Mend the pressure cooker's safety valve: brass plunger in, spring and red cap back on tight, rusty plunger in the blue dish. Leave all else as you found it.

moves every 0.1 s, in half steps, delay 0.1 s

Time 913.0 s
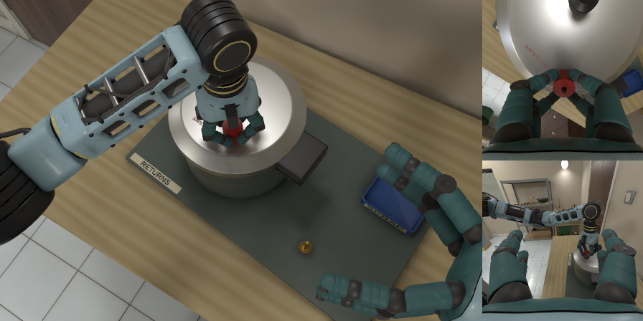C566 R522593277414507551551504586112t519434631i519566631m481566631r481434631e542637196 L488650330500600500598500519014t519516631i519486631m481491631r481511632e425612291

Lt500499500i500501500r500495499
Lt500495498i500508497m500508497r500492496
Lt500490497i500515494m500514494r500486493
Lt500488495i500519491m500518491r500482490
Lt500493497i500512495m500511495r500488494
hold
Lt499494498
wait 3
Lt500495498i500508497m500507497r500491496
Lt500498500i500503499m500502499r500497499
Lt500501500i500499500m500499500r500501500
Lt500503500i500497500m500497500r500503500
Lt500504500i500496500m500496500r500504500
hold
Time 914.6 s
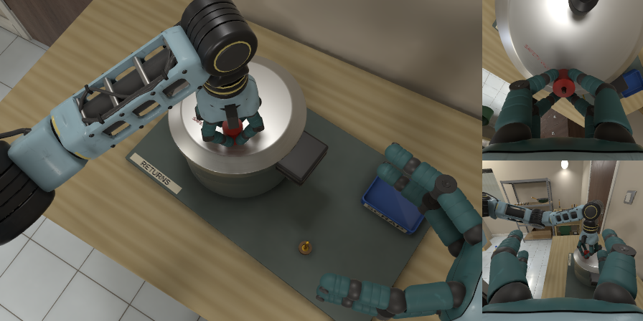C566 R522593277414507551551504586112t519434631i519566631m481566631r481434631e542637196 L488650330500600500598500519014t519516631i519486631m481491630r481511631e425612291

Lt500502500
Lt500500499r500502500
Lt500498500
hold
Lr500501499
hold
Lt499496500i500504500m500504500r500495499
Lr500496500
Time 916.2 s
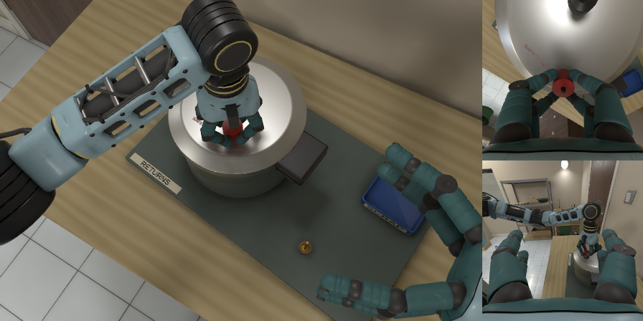C566 R522594277414507551551504586112t519434631i519566631m481566631r481434631e542637195 L489650330500600500598500519013t518515631i519487631m481490630r481509632e425612291

Lt500491497i500516494m500513495r500486493
Lt500493498i500512495m500507497r500489495
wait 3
Lt500495498i500509496m500505498r500492496
Lt500498499i500503499m500502499r500497499
Lt500501500i500499500m500499500r500501500
Lt500503500i500497500m500497500r500503500
Lt500504500i500496500m500496500r500504500
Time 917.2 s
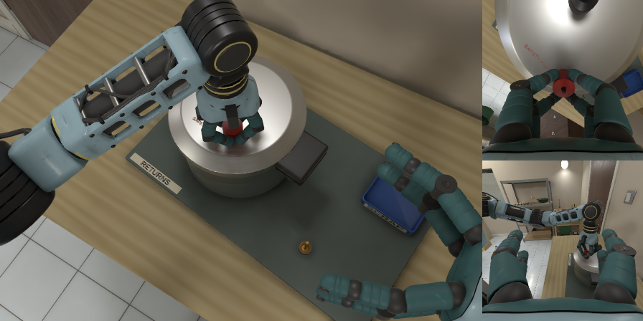C566 R522593277414507551551504586112t519434631i519566631m481566631r481434631e542637196 L488650330500600500598500519013t519516631i519486631m481492630r481510631e425612291

hold
hold
Lt500499500
Lt500497500
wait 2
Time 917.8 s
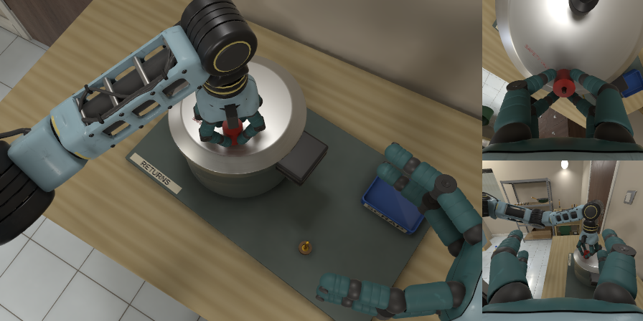C566 R522593277414507551551504586112t519434631i519566631m481566631r481434631e542637196 L488650330500600500598500519017t519517631i519483631m481489630r481512631e425612291

hold
Lt499496500i500505500m500502501r500495500
hold
Lt500501500i500505500m500502501r500495500
Li500499500m500499501r500494500
Lt500496499i500505498m500504498r500494497
Lt500491497i500511495m500510495r500489494
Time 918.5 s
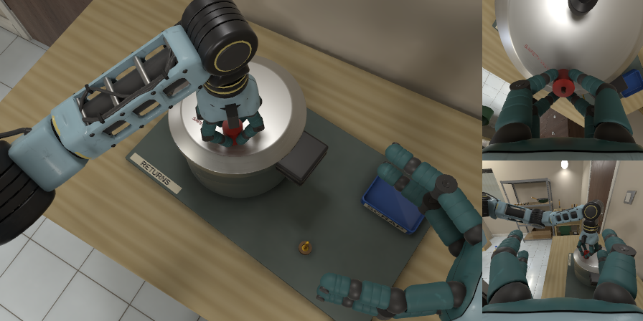C566 R522593277414507551551504586112t519434631i519566631m481566631r481434631e542637196 L488649330500600500598500519013t519516631i519486631m481490631r481509632e425612291

Lt500490497i500514494m500513494r500486493
Lt500490497i500515494r500486493
Lt499490496i500516493m500511495r500486493
Lt499490496i500517492m500512494r500485492
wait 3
Lt500492497i500513494m500508496r500489494
Lt500497499i500504498m500503499r500496498
Lt500501500i500499500m500499500r500501500
Lt500503500i500497500m500497500r500503500
Lt500504500i500496500m500496500r500504500
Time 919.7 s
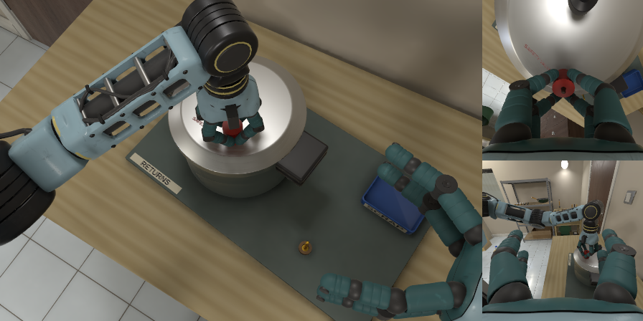C566 R522593277414507551551504586112t519434631i519566631m481566631r481434631e542637196 L489650330500600500598500519012t519515631i519487631m481493630r481509631e425612291

hold
Li500499500m500497500
hold
Lr500501500
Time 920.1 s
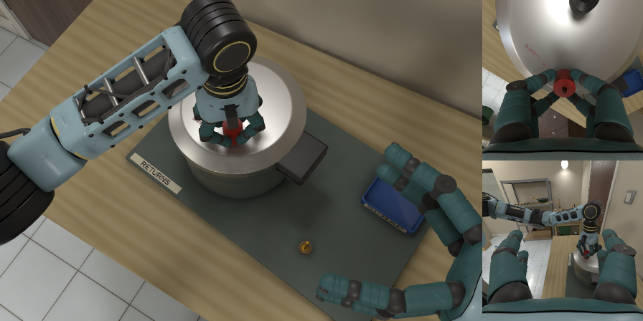C566 R522593277414507551551504586112t519434631i519566631m481566631r481434631e542637196 L488650330500600500598500519017t519517631i519484631m481488629r481512631e425612291

Lt500498500
Lr500501500
hold
Lt499496501i500504501m500501502r500497501
hold
Lt499501500i500504500m500502501r500496500
Li500501500m500504501r500494500
Lm500505500
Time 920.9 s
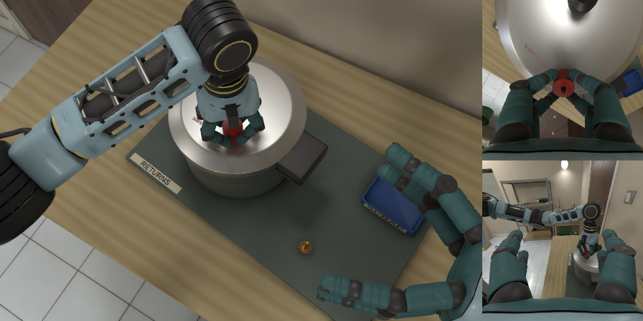C566 R522593277414507551551504586112t519434631i519566631m481566631r481434631e542637196 L489649330500600500598500519014t518516631i519486632m481490631r481510632e425612291

Lm500503500
Lt500494498i500508497m500506497r500493496
Lt500490497i500515494m500512494r500486493
Lt500487495i500519491m500516490r500482489
Lt500490496i500516493m500513493r500484492
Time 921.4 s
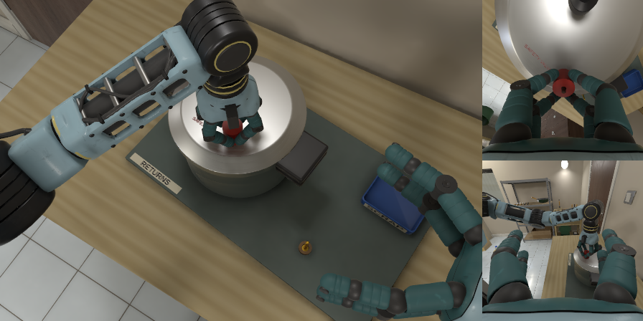C566 R522594277414507551551504586112t519434631i519566631m481566631r481434631e542637196 L489650330500600500598500519010t519515630i519488631m481494630r481507631e425612291

Lt500492497i500514494m500509495r500487493
Lt500491497i500516493m500511495r500486493
Lt500490496i500518491m500513493r500484491
hold
hold
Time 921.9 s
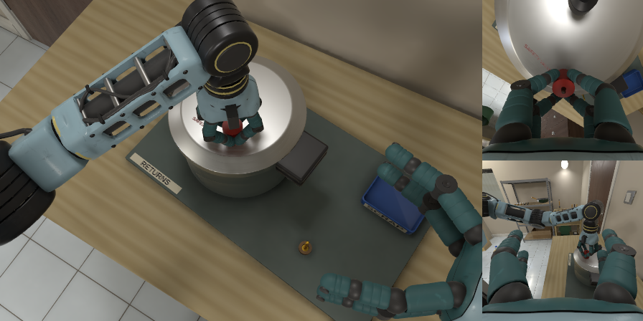C566 R522593277414507551551504586112t519434631i519566631m481566631r481434631e542637195 L489650330500600500598500519009t519514630i519489631m481494630r481507631e425612291

Li500517492
Lt499493498i500513495m500509496r500488494
Lt500498499i500504498m500503498r500496498
Lt500501500i500499500m500499500r500501500
Lt500503500i500497500m500497500r500503500
Lt500504500i500496500m500496500r500504500
hold
Lm500497500
Lt500499500
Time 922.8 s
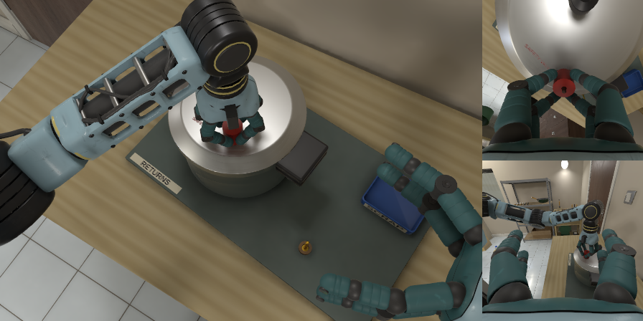C566 R522593277414507551551504586112t519434631i519566631m481566631r481434631e542637196 L488650330500600500598500519018t519518630i519484631m481490630r481511631e425612291

Lt500497500
Lr500501500
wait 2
Lt499501500i500504500m500502501r500497500
Lr500496500
Li500504500
Lt500501500i500505500m500504500r500495500
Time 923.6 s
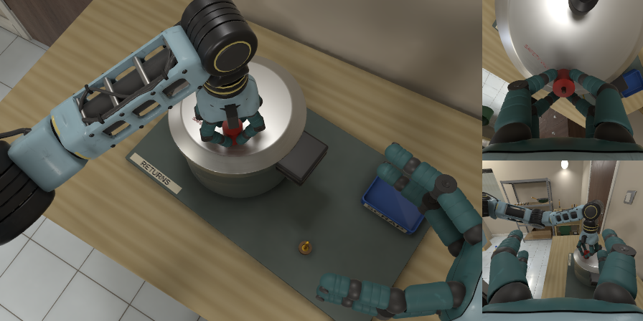C566 R522593277414507551551504586112t519434631i519566631m481566631r481434631e542637196 L488649330500600500598500519015t518518631i519487631m481491631r481510632e425612291

Li500499500m500499500r500495500
Li500501500m500501500
Lt500496499i500508497m500507497r500492496
Lt500492498i500515494m500514494r500486493
Lt500491497i500516493m500515493r500485492
Lt500494498i500512495m500509496r500489494
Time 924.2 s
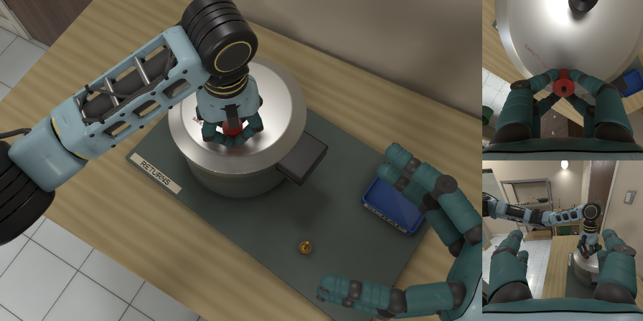C566 R522593277414507551551504586112t519434631i519566631m481566631r481434631e542637196 L488650330500600500598500519010t519515630i519489631m481495630r481507631e425612291

Lt500494498i500513494m500510495r500487493
Lt500493497i500515493m500512494r500485492
Lt500494498i500513494m500510495r500487493
Lt500495498i500511495m500508496r500489494
Li500512495m500509495r500488494
Li500511495m500508496r500489495
Li500512494m500509495r500488494
Lt500497499i500506498m500505498r500494497
Lt500499500i500500501m500500501r500499500
Lt500502500i500498500m500498500r500502500
Lt500503500i500497500m500497500r500503500
hold
Lt500502500
Lm500498500r500502500
Lt500498500m500498500
Lt500496500r500502500
hold
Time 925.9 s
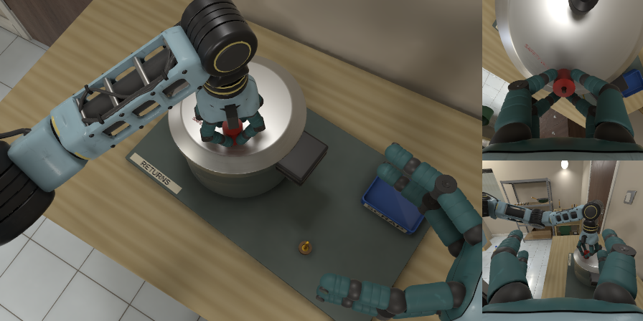C566 R522593277414507551551504586112t519434631i519566631m481566631r481434631e542637196 L488650330500600500598500519015t519517630i519485631m481491630r481511631e425612291

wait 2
Lt500502501i500505500m500502501r500497501
hold
Li500505500r500496500
Li500500499m500504500r500494499
Li500499499m500504500
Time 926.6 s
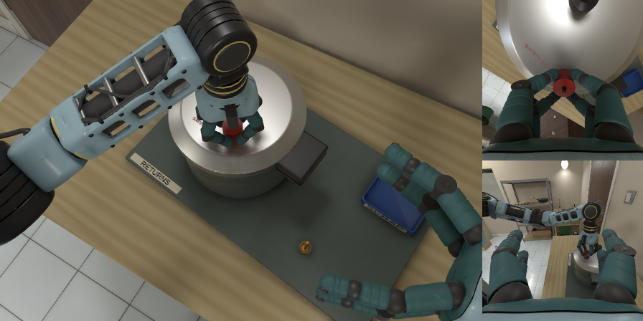C566 R522593277414507551551504586112t519434631i519566631m481566631r481434631e542637196 L488649330500600500598500519015t519518631i519487632m481492631r481510632e425612291

Lt500496499i500508497m500505498r500492497
Lt500491497i500516494m500511494r500487493
Lt500488495i500521491m500516491r500482490
hold
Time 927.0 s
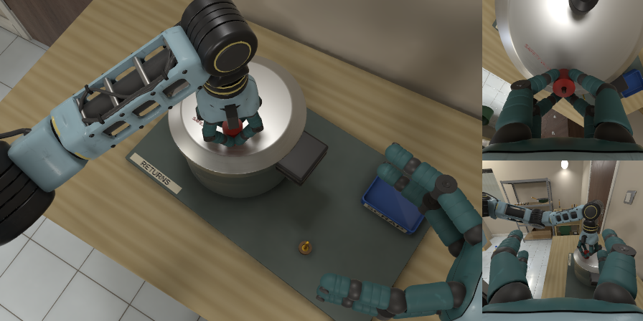C566 R522593277414507551551504586112t519434631i519566631m481566631r481434631e542637196 L488650330500600500598500519009t519515630i519489631m481495630r481507631e425612291

Lt499492497i500516493m500512493r500485492
Lt499491497i500518492r500486493
Lm500509495
Lr500487493
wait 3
Lt500493497i500514493m500507496r500490495
Lt500498499i500505498m500502499r500497499
Lt500501500i500499500m500499500r500501500
Lt500503500i500497500m500497500r500503500
Lt500504500i500497500m500496500r500503500
Lm500497500
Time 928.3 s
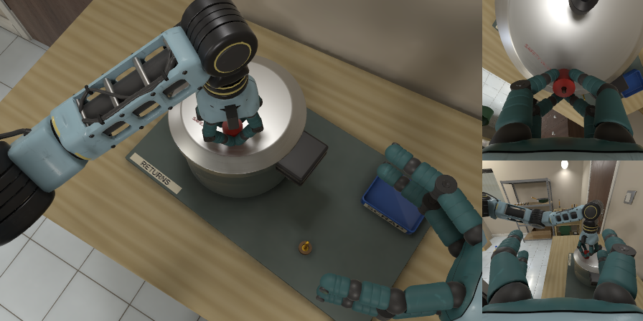C566 R522593277414507551551504586112t519434631i519566631m481566631r481434631e542637196 L488650330500600500598500519014t519517630i519487631m481495629r481507630e425612291

Li500498500r500503500
Lt500498500
Lt500496500m500499500
Lr500502500
hold
Lt500498500r500502500
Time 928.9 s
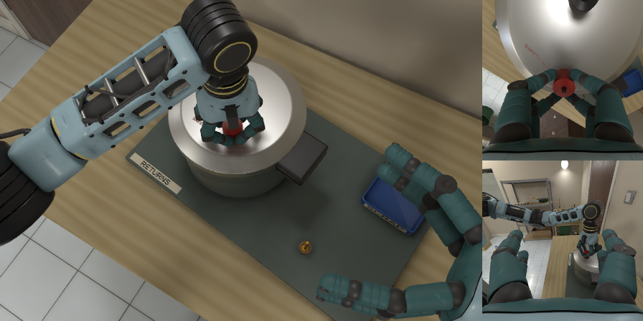C566 R522593277414507551551504586112t519434631i519566631m481566631r481434631e542637196 L488650330500600500598500519015t519517631i519486631m481493630r481510630e425612291

Lt499502501i500505500m500500502r500499501
hold
Li500505500r500498501
Li500500499m500502501r500497501
Lm500503501r500496501
Lr500495500
Lt500495498i500509497m500505497r500494496
Lt500490497i500516495m500512494r500488493
Lt500488495i500520492m500516490r500483490
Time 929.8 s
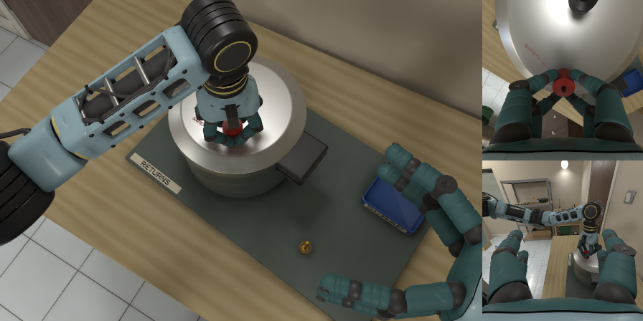C566 R522593277414507551551504586112t519434631i519566631m481566631r481434631e542637196 L488650330500600500598500519012t518516630i519488631m481495631r481508631e425612291

hold
Lt500489496m500512493
Li500518492m500510495r500487494
Lt500490497m500512494r500486493
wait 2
Lt499491497i500517492m500510494r500488493
Lt500493497i500513494m500508495r500490494
Lt500498499i500505498m500503498r500497498
Lt500501500i500499500m500499500r500501500
Lt500503500i500497500m500497500r500503500
Lt500504500i500496500m500496500r500504500
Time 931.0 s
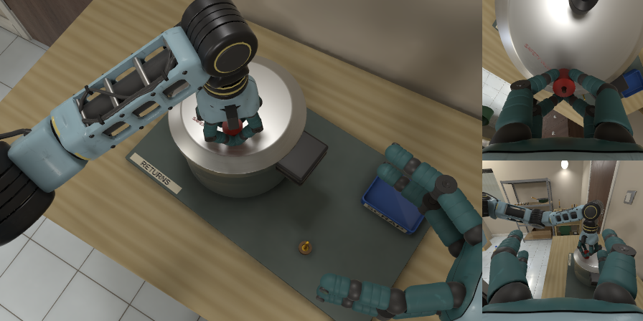C566 R522593277414507551551504586112t519434631i519566631m481566631r481434631e542637196 L488650330500600500598500519014t519517630i519487631m481497629r481506630e425612291

hold
Lm500496501r500504501
Lt500498500r500504501
Lt500496500r500503501
hold
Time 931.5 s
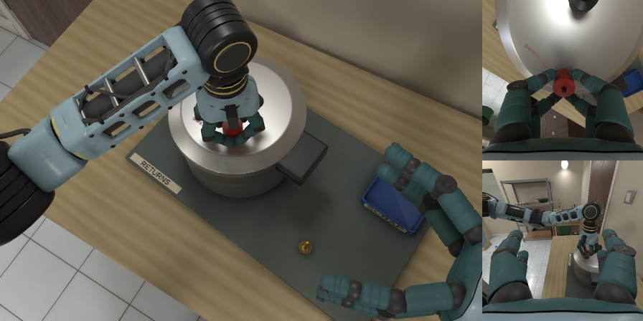C566 R522593277414507551551504586112t519434631i519566631m481566631r481434631e542637196 L488650330500600500598500519018t519518630i519484631m481493629r481509630e425612291

Lm500499500
hold
Lt499501500i500505500m500501501r500499501
Lr500498501
Li500505500r500497501
Li500499500m500503501r500496501
Li500501500m500501501r500497500
Lt500496499i500508497m500505498r500493497
Lt500492497i500516493m500512493r500487492
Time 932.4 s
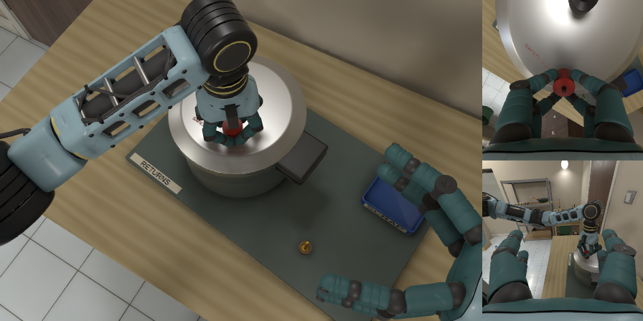C566 R522593277414507551551504586112t519434631i519566631m481566631r481434631e542637196 L488649330500600500598500519015t518518631i519487631m481494631r481508632e425612291

Lt500489496i500519491m500516490r500483490
hold
Lt500490497i500518492m500511494r500487493
Li500517492m500511494r500486493
Lt500491497
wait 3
Lt500493498i500513495m500509496r500489495
Lt500498499i500504498m500503498r500496498
Lt500501500i500499500m500499500r500501500
Lt500503500i500497500m500497500r500504500
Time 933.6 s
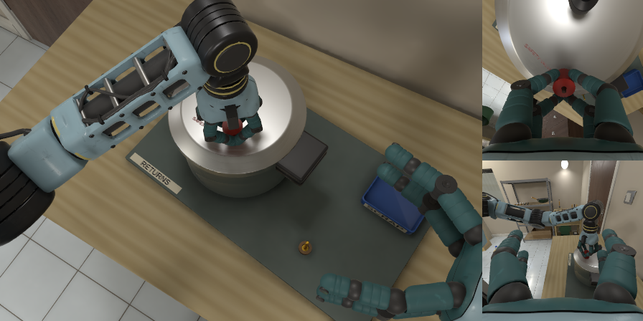C566 R522593277414507551551504586112t519434631i519566631m481566631r481434631e542637196 L488650330500600500598500519015t519517630i519487631m481497629r481506630e425612291

Lt500503500i500497500m500497500
Lr500503500
Lm500497500r500503500
Lt500499500m500497500r500503500
Lt500496500
Lr500503501
Lr500502501
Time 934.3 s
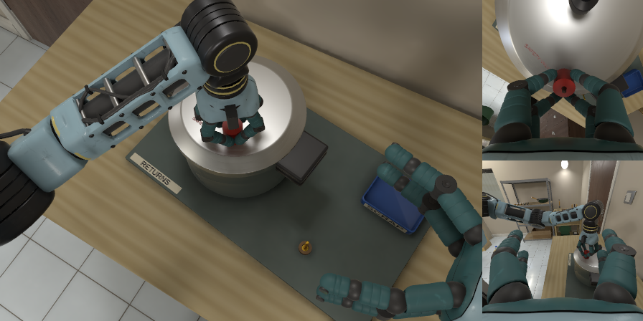C566 R522593277414507551551504586112t519434631i519566631m481566631r481434631e542637196 L488650330500600500598500519016t519517630i519484631m481493629r481509629e425612291

Lt500497500m500501500
Lt500501500i500505500m500500502r500499501
Lr500498501
Lt500502500m500501502
Li500499500m500502501r500496501
Li500502499m500499500r500499499
Lt500496499i500509497m500506497r500493497
Lt500491497i500516493m500512493r500487493
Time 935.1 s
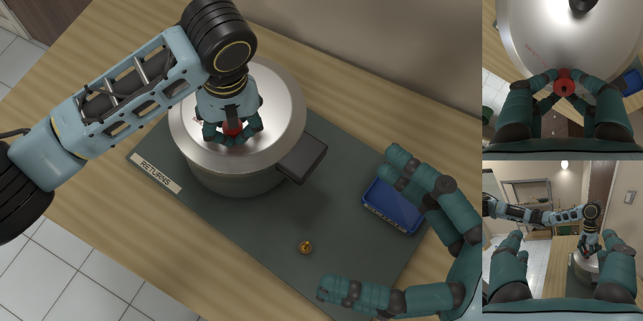C566 R522593277414507551551504586112t519434631i519566631m481566631r481434631e542637196 L488649330500600500598500519016t519518631i519486631m481493631r481508631e425612291

Lt500489496i500519491m500516491r500483491
Lm500515492
Li500518492m500512494
Li500517492m500509495r500487493
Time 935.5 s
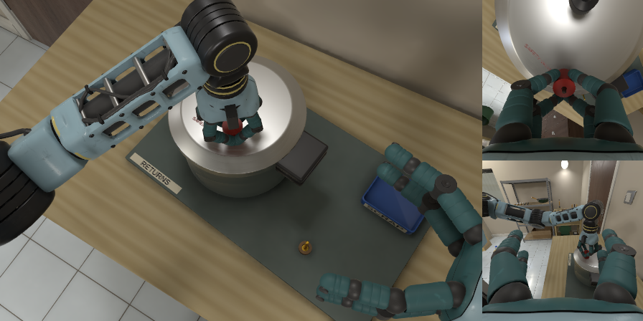C566 R522593277414507551551504586112t519434631i519566631m481566631r481434631e542637196 L488650330500600500598500519010t519515630i519489631m481498628r481505630e425612291

Lm500511494
Lr500486493
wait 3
Lt499494498i500513495m500508496r500489495
Lt500498499i500504498m500503498r500496498
Lt500501500i500499500m500499500r500501500
Lt500503500i500497500m500497500r500504500
Lt500503500m500497500
hold
hold
Lt500499500m500498500r500503500
Lt500495500i500499499m500498500r500503500
hold
Lr500502501
Lm500501500r500501501
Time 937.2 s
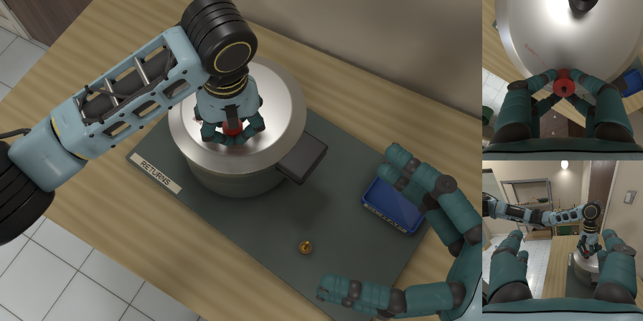C566 R522593277414507551551504586112t519434631i519566631m481566631r481434631e542637196 L489650330500600500598500519015t519516630i519485630m481493629r481509630e425612291

Lt499502501i500503501m500499503r500499502
Lr500498501
Lm500500502r500497501
Li500499500m500503501r500495500
Lt500496499i500506498m500505498r500494497
Lt500491497i500513495m500511494r500488494
Lt500488496i500518492m500516491r500483491
L496500500t500491497i500514494m500512493r500486493
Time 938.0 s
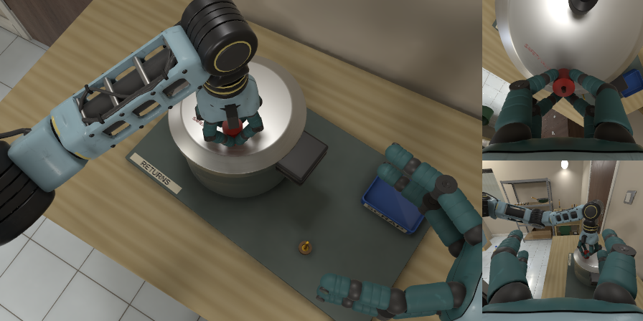C566 R522594277414507551551504586112t519434631i519566631m481566631r481434631e542637196 L488650330500600500598500519011t519515630i519488631m481496630r481506630e425612291

Lt500491496i500515493
Lm500511494r500487493
hold
Li500515493
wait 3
Lt500495499i500508497m500506497r500493497
Lt500500501i500499500m500501500r500499500
Lt500502500i500498500m500498500r500502500
Lt500503500i500497500m500496500r500504500
hold
Li500498500m500497500r500503500
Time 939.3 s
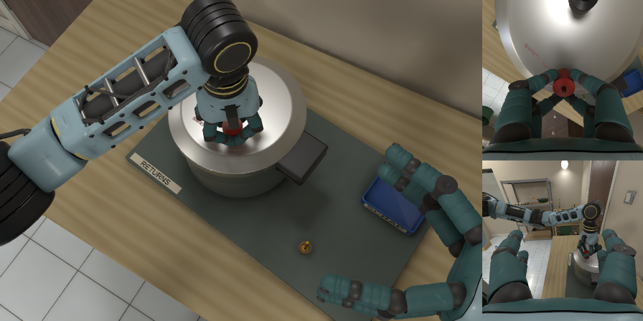C566 R522593277414507551551504586112t519434631i519566631m481566631r481434631e542637196 L488650330500600500598500519016t519518630i519486631m481496629r481506630e425612291

Lt500501499m500497500r500504500
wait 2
Lt500499500
Lt500496500
Lm500501500r500501501
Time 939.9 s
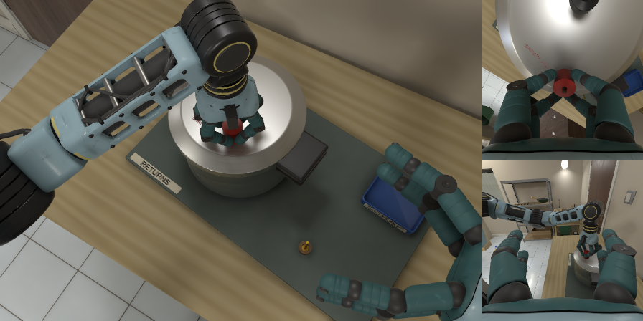C566 R522593277414507551551504586112t519434631i519566631m481566631r481434631e542637196 L488650330500600500598500519018t519518630i519484631m481493629r481509629e425612291

Lt499501501i500504500m500500502r500499502
L498498500t499504501
Lm500501502r500498501
Li500499500m500503501r500496500
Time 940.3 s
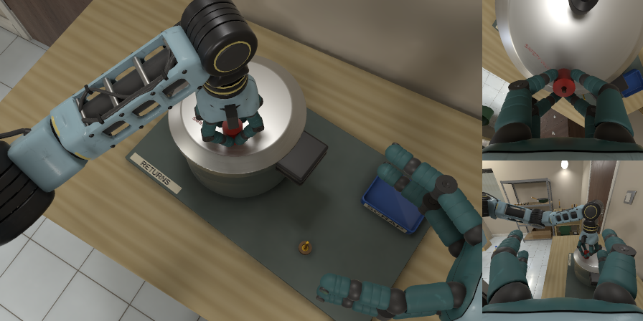C566 R522593277414507551551504586112t519434631i519566631m481566631r481434631e542637196 L488649330500600500598500519018t518520631i519486631m481493631r481508631e425612291

Lt500499500i500502499m500501500r500498499
Lt500494498i500509496m500507496r500491496
Lt500489496i500516493m500514492r500485492
Lt500489496i500517492m500516491r500483491
Li500516493
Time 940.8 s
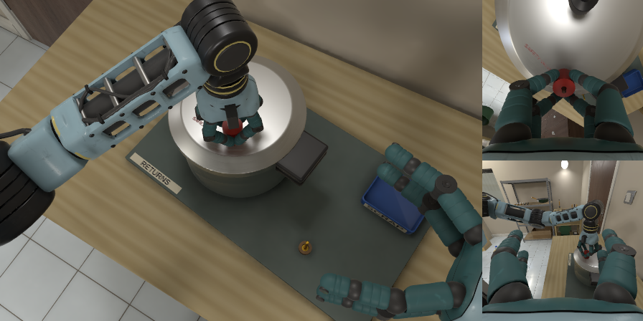C566 R522593277414507551551504586112t519434631i519566631m481566631r481434631e542637196 L488650330500600500598500519011t518516629i519489630m481495630r481506630e425612291

hold
Li500517493m500510495r500487494
Li500516493m500511494r500488494
Lt500493498r500486493
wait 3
Lt500494498i500512495m500508495r500489494
Lt500498499i500504498m500503498r500496498
Lt500501500i500499500m500499500r500501500
Lt500503500i500497500m500497500r500504500
Lr500503500
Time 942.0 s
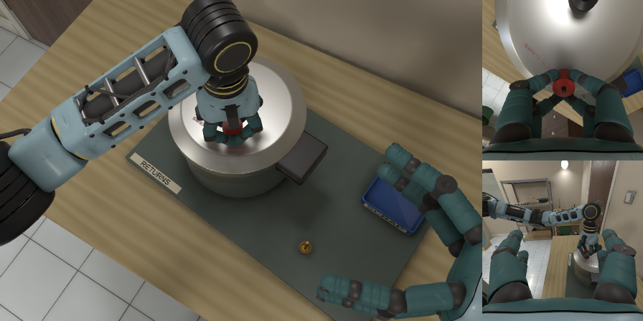C566 R522593277414507551551504586112t519434631i519566631m481566631r481434631e542637196 L488650330500600500598500519016t519518630i519486630m481496629r481506630e425612291

Lt500502500
Lm500498500r500503501
Lm500498500
Lt500497500r500503501
Lt500495500
Lt500498502i500503501m500498503r500499502
Lt500504501r500498501
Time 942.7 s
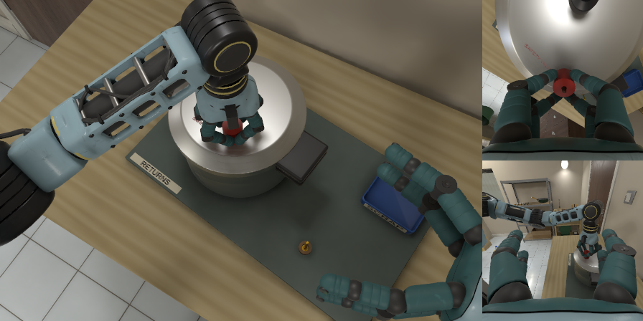C566 R522593277414507551551504586112t519434631i519566631m481566631r481434631e542637196 L488650330500600500598500519015t519517630i519485630m481493629r481508630e425612291

Li500501501m500500502r500497501
Li500498500m500504501r500497500
Lt500495499i500505498m500504498r500495498
Lt500490498i500513495m500510495r500488494
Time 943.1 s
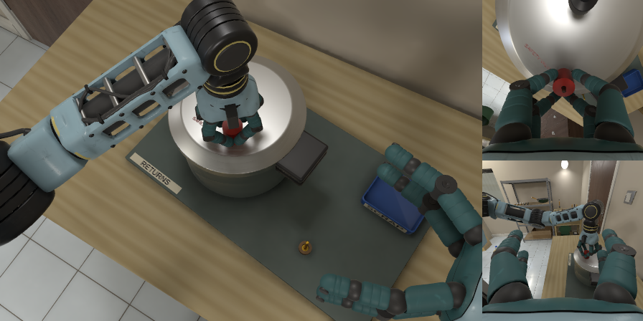C566 R522593277414507551551504586112t519434631i519566631m481566631r481434631e542637196 L488649330500600500598500519019t519521631i519485631m481493632r481507632e425612291

Lt500487496i500519492m500516491r500482490
Lt500490496i500518492r500482490
Lt500490497m500516492
Li500517492
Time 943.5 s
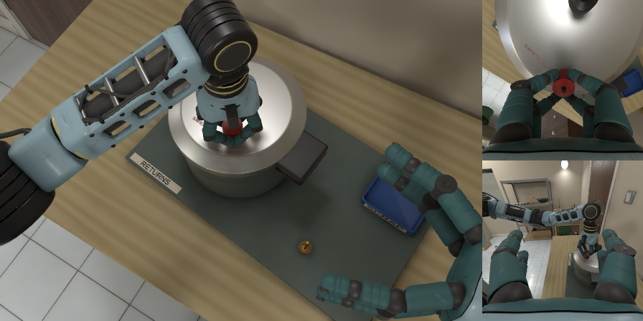C566 R522593277414507551551504586112t519434631i519566631m481566631r481434631e542637196 L488650330500600500598500519010t519515630i519489631m481494630r481506631e425612291

hold
Lm500510494r500486492
Lm500511493r500485491
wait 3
Lt499493497i500513494m500509495r500489494
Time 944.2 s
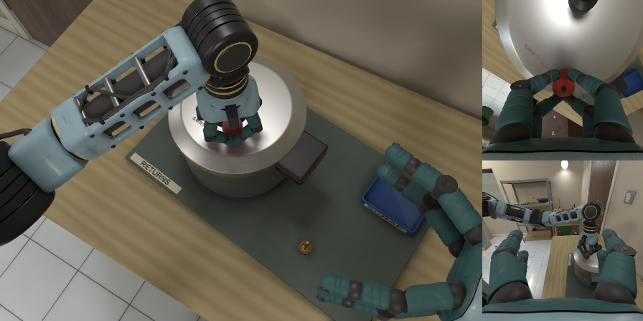C566 R522593277414507551551504586112t519434631i519566631m481566631r481434631e542637196 L489650330500600500598500519013t519516630i519487631m481497629r481505630e425612291

Lt500498499i500505498m500503498r500496498
Lt500501500i500499500m500499500r500501500
Lt500503500i500497500m500497500r500503500
Lt500504500i500496500m500496500r500504500
hold
Lm500496500r500504500
Lt500499500
Lt500496500r500503500
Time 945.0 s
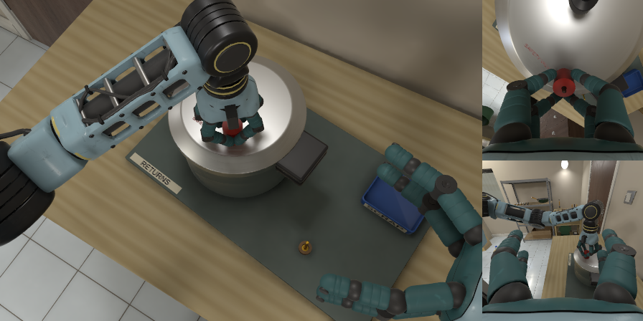C566 R522593277414507551551504586112t519434631i519566631m481566631r481434631e542637196 L488650330500600500598500519020t519519630i519484631m481493629r481507629e425612291

hold
hold
hold
Lt499502501i500505500m500499503r500500502
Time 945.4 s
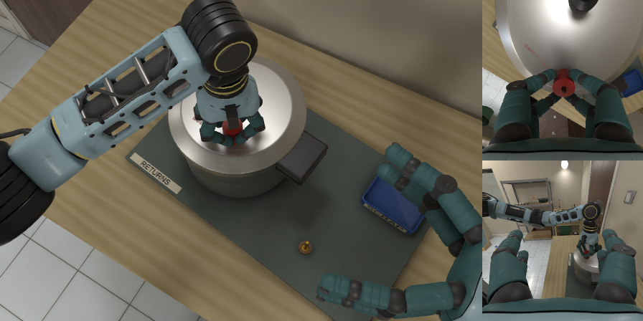C566 R522593277414507551551504586112t519434631i519566631m481566631r481434631e542637196 L488650330500600500598500519016t519517631i519484631m481491629r481509630e425612291

Lr500499502
Lm500500502
Li500499500m500504501r500497501
Li500499500m500505500r500496500
Lt500496499i500505498m500504498r500496498
Lt500492497i500513495m500509494r500490494
